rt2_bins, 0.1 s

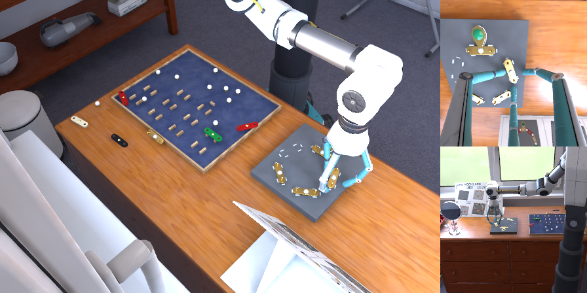R 614 -284 36, 0 0 -100, 99 -14 0, 44, tips 0 -28 199, 25 14 199, -24 14 200. Base. Camera 998 -736 837, -58 24 -78, 42 91 -3

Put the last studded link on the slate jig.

0 129 129 128 128 128 128 192 128 128 128 128 128 128 128 128 128 128 128 128
